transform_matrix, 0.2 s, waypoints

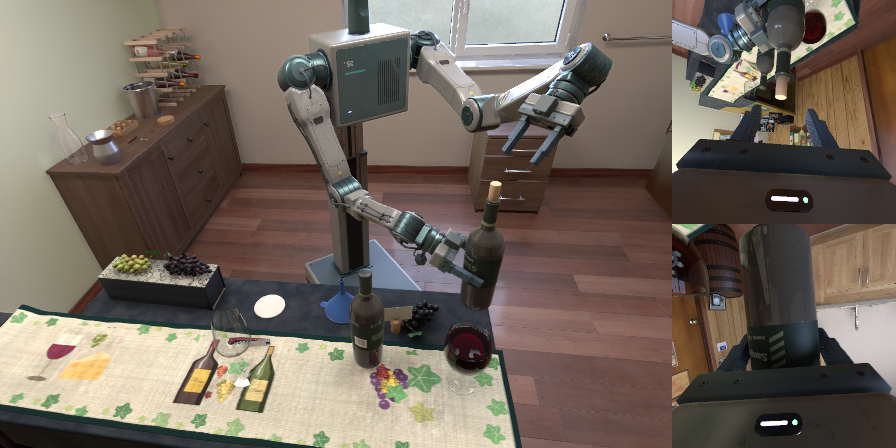R 798 -66 235, 80 51 -31, -54 84 0, 83. L 789 -10 529, 8 -71 -70, 100 10 2, 60. Camera 1319 -658 923, -75 31 -59, 42 90 -7
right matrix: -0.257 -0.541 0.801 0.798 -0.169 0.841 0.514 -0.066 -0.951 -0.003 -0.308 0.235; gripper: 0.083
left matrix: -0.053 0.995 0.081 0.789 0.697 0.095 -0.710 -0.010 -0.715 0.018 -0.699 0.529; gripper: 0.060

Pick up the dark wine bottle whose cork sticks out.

right matrix: -0.252 -0.545 0.800 0.797 -0.168 0.839 0.518 -0.067 -0.953 -0.004 -0.303 0.238; gripper: 0.073
left matrix: -0.086 0.993 0.085 0.789 0.700 0.121 -0.704 -0.012 -0.709 -0.001 -0.705 0.529
